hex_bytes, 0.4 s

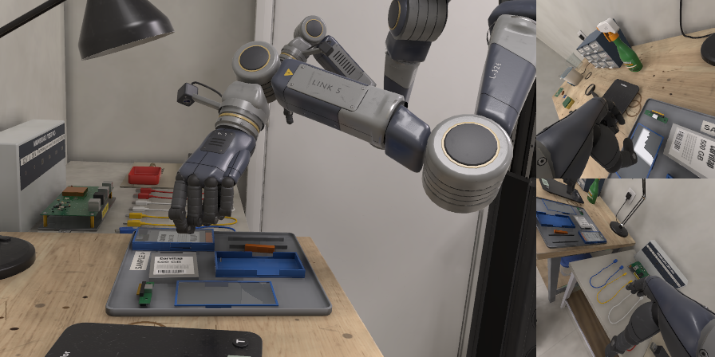R 11 140 1264, 0 100 0, -83 0 -56, 96, tips 15 -12 123, 21 106 124, 4 106 125, -13 107 122, -28 104 102. L -76 227 672, -1 100 1, 44 0 90, 14, tips 17 -26 106, 17 -67 108, 6 -43 74, -10 -40 66, -21 -39 60. Base. Camera 1224, 1 22 98, 100 -6 0

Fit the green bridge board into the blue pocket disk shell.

80080080080080080000080080080080080080080080080080080080080080080094B7379AE81980E428D89800800800800800800800800800800800800800800800800800800
